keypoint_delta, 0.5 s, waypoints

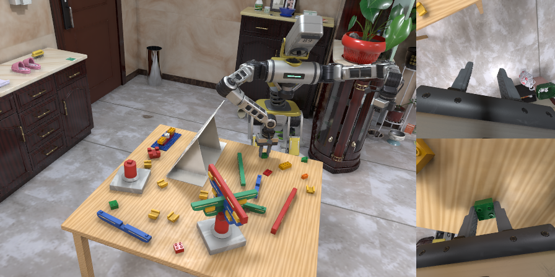R 374 995 1480, 0 100 1, -99 0 -17, 31. L 836 684 1345, 0 100 0, 79 0 62, 48. Base. Camera 1011, 4 52 85, 100 -7 0

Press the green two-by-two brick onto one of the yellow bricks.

R500456501490500497510500499 L500500501 B500500500
